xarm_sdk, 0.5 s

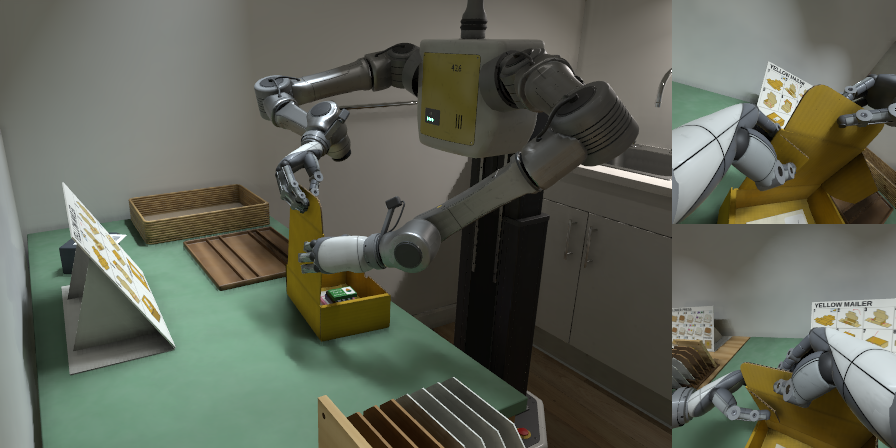R 598 149 1069, 7 67 -74, 100 -5 6, 0, tips 17 43 133, 24 56 134, 8 54 135, -11 52 131. L 602 195 976, -7 -90 -42, -99 11 -6, 9, tips 16 -33 133, 25 -58 135, 7 -59 135, -11 -62 131. Base. Camera 1070 1127 1396, -46 -83 -33, -88 48 0
right.set_servo_cartesian([598.3, 149.4, 1069.4, 175.7, -42.1, 90.2])
right.set_gripper_position(0)
right.move_thumb(17.3, 42.5, 132.8)
right.move_index(23.7, 56.0, 134.4)
right.move_middle(8.4, 54.4, 134.6)
right.move_ring(-11.1, 52.4, 130.6)
left.set_servo_cartesian([602.5, 195.5, 975.8, -172.5, -64.9, -102.9])
left.set_gripper_position(72)
left.move_thumb(15.9, -33.4, 132.8)
left.move_index(24.9, -58.1, 134.6)
left.move_middle(6.9, -58.8, 135.0)
left.move_ring(-11.2, -61.6, 130.6)
base.move(0.0, 0.0, 0.0)

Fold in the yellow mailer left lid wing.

right.set_servo_cartesian([599.4, 149.2, 1062.7, 176.1, -41.6, 89.8])
right.move_thumb(15.8, 77.5, 113.9)
right.move_index(20.5, 36.8, 125.2)
right.move_middle(5.3, 42.3, 127.5)
right.move_ring(-10.9, 47.2, 128.0)
left.set_servo_cartesian([601.2, 196.1, 975.4, -172.7, -64.9, -102.7])
left.set_gripper_position(1)
left.move_thumb(12.3, -47.4, 128.1)
left.move_index(22.4, -44.2, 129.1)
left.move_middle(5.5, -48.1, 130.1)
left.move_ring(-11.2, -60.1, 130.3)
